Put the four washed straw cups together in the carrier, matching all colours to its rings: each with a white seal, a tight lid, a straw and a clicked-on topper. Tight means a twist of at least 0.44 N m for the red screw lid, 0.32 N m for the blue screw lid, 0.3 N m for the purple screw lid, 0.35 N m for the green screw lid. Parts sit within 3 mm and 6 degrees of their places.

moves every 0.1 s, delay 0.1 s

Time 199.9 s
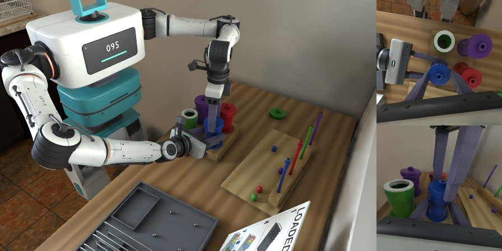C538 R522667448564531570574500433056e424608365 L519655445500600500533500594067e533598518

L500500500500517500500
L499500500500515500500
L499500500500510500500
hold
R500500500
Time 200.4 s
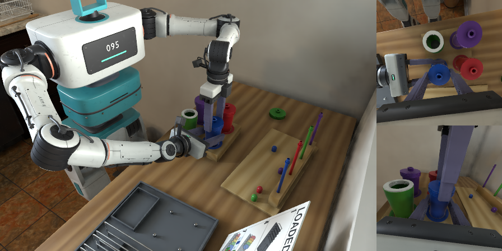C538 R522667448564531570574500432056e423609365 L519655445500600501558500582067e534597518

hold
L500500500500502500500
L500500500500507500500
L500500500500512500500
L500500500500510500500
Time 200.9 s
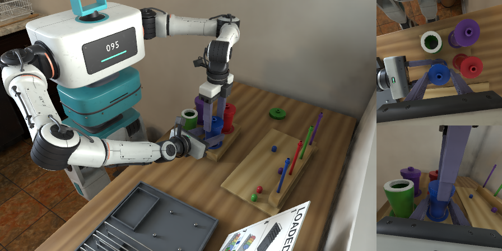C538 R522667448564531570574500432055e424608365 L519655445500600500563500578067e533597518

R500500500 L500500500
hold
hold
L500500500500509500500
L500500500500514500500
L500500500500511500500
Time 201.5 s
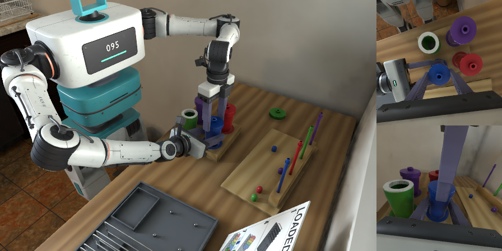C538 R522667448565531570573500432055e423609365 L519655445500600501570500572067e533597518

hold
hold
R500500500500498500523 L500500500499503500515
hold
hold
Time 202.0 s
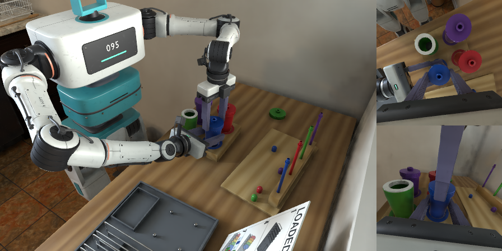C538 R522667448565531569573500432055e423609365 L519655445500600500575500566067e534597518

R499500500
hold
L500500500
hold
hold
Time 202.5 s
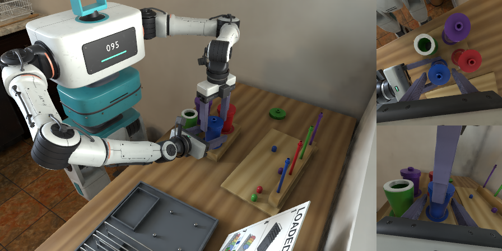C538 R522667448564531570574500433078e424608365 L519655445500600500577500564082e534597518

R495498495 L500491500
R489495488 L501481501500499500500
R480490477 L504471503500494500500
R471486470 L510467508501489500500
R464484470 L519475515501485500500
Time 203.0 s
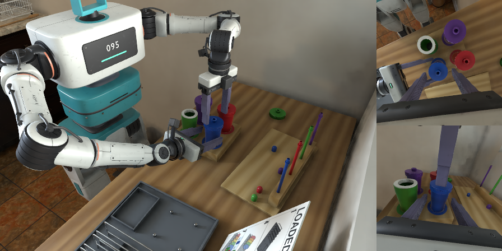C538 R515664441564531570574500433078e419604362 L520646446500600500573500569082e534594518

R459484476 L527488521500482500500
R455484483500500500500 L532496525500481500500
R453486492e453490487 L533498526500481500500
R462494510501500500500 L533499526500481500500
R477503529501501500500 L533500526500480500500
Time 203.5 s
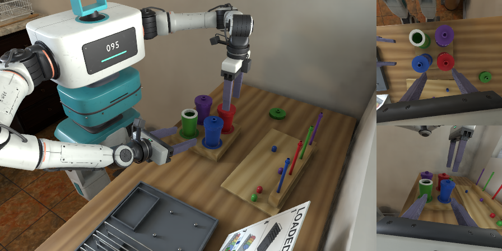C538 R492656431565531569573500432078e396595352 L536640458500600500545500589082e533591530

R494511540 L534501526501480500500
R506515541 L534501526501481499500
R509514532500500500500 L533501526500481499500
R507510521 L533501526500481500500
R505506513 L532503526500481500500
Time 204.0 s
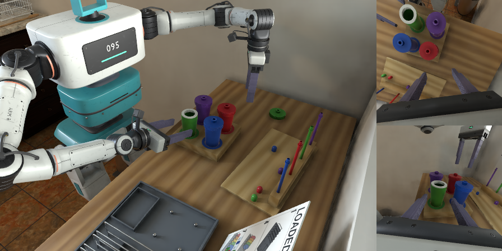C538 R491662450565531569572500431078e395614355 L554641472500600500509500600082e531592541

R503503507 L531507525501481499500e496499513
R502502503 L531511524501481499500
L530513522500481499500
R500500500 L528517521500481500500
L527520521500481500500
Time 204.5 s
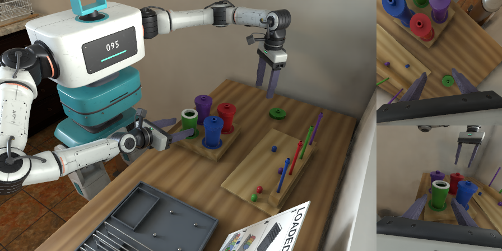C538 R493663453566531569572500431078e397619357 L571646485499600500473500596082e530593546

L525524520500481499500
L524527519500481499500
L523530518500481499500
L523532517500481499500
L522531516500481499500
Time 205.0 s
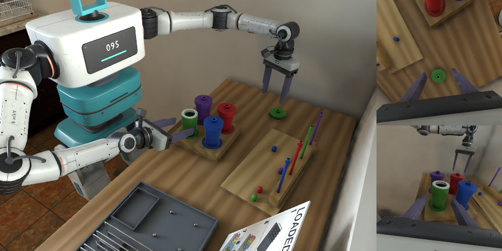C538 R492663453566531569572500431078e397619357 L584661496499600500440500580082e530597547

L520529516500483500500
L515523512500487500500
L510515507500491499500
L506508504500495499500
L503504503
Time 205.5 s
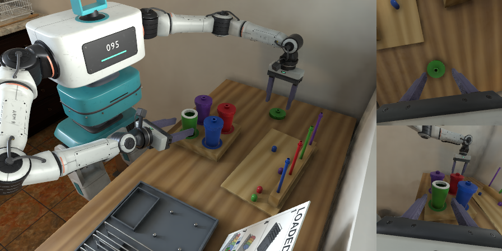C538 R492663453566531569572500431078e397619357 L592673502499600500422500563082e530601544

hold
hold
hold
hold
L500500500500499500500
hold
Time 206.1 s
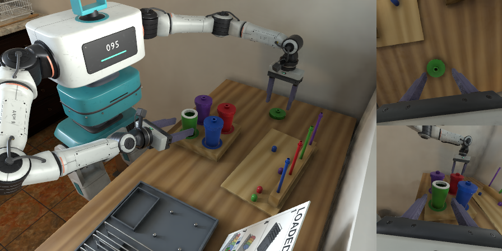C538 R492663453566531569572500431078e397619357 L593674503500600500422500562082e530602544

hold
L501500495500501500500
L501500491501502499500
L501500491
L501500494500501500500
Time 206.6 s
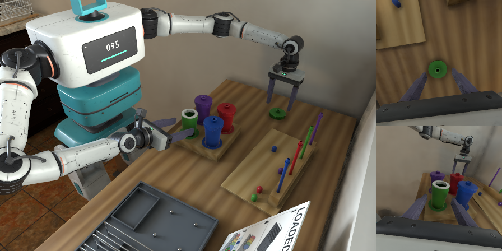C538 R492663453566531569572500431078e397619357 L593674500500600500422500563082e531602542

L501500497
hold
hold
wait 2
R505502506 L500507500
R511505513 L499514500
